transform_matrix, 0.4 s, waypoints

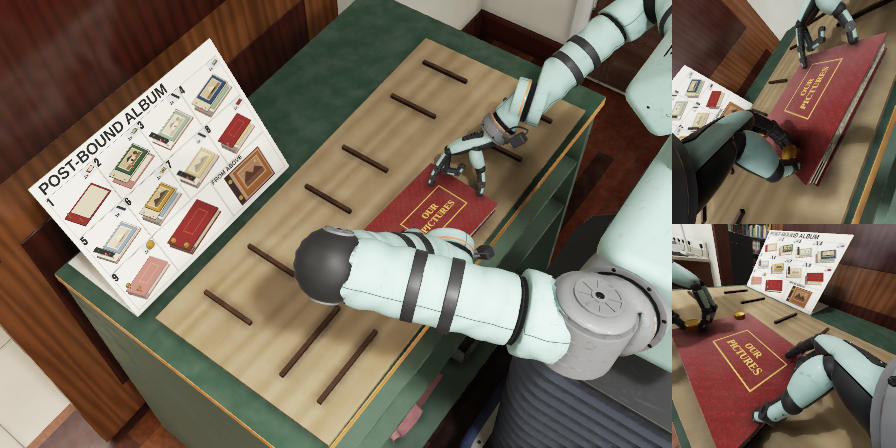R 412 -86 48, -20 54 -82, 94 33 -1, 54, tips 14 -5 104, 13 87 104, 6 36 62. L 379 99 51, 3 -1 -100, -91 41 -3, 16, tips 13 -25 104, 19 -53 104, 9 -54 104. Base. Camera -5 711 1226, 38 -42 -82, -80 -60 -6
right matrix: -0.271 0.943 -0.195 0.412 0.774 0.334 0.538 -0.086 0.572 -0.006 -0.820 0.048; gripper: 0.054; thumb: 0.014 -0.005 0.104; index: 0.013 0.087 0.104; middle: 0.006 0.036 0.062
left matrix: -0.413 -0.910 0.032 0.379 -0.911 0.413 -0.011 0.099 -0.003 -0.033 -0.999 0.051; gripper: 0.016; thumb: 0.013 -0.025 0.104; index: 0.019 -0.053 0.104; middle: 0.009 -0.054 0.104
base: 0.000 0.000 0.000

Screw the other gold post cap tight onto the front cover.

right matrix: -0.275 0.943 -0.186 0.412 0.774 0.332 0.539 -0.085 0.570 0.004 -0.821 0.045; gripper: 0.051; thumb: 0.008 -0.003 0.103; index: 0.013 0.087 0.105
left matrix: -0.962 -0.272 0.013 0.380 -0.273 0.962 -0.030 0.098 -0.004 -0.033 -0.999 0.051; gripper: 0.000; thumb: 0.016 -0.049 0.094; index: 0.018 -0.042 0.101; middle: 0.005 -0.041 0.099
